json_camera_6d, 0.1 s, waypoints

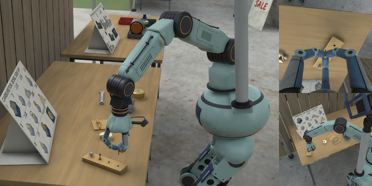R -76 209 1539, -4 92 39, -51 32 -80, 3, tips 0 -9 132, 8 4 132, -9 5 132. Base. Camera 852, 4 -92 -38
{"arm": {"position": [-0.076, 0.209, 1.539], "rotation": [0.859, 0.234, -0.455, -0.509, 0.315, -0.801], "gripper": 0.003, "thumb": [0.000, -0.009, 0.132], "index": [0.008, 0.004, 0.132], "middle": [-0.009, 0.005, 0.132]}, "base": [0.000, 0.000, 0.000]}

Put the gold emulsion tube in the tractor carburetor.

{"arm": {"position": [-0.076, 0.192, 1.562], "rotation": [0.870, 0.226, -0.438, -0.491, 0.321, -0.810], "gripper": 0.000, "thumb": [0.000, -0.006, 0.130], "index": [0.004, 0.002, 0.128], "middle": [-0.004, 0.003, 0.129]}, "base": [0.000, 0.000, 0.001]}
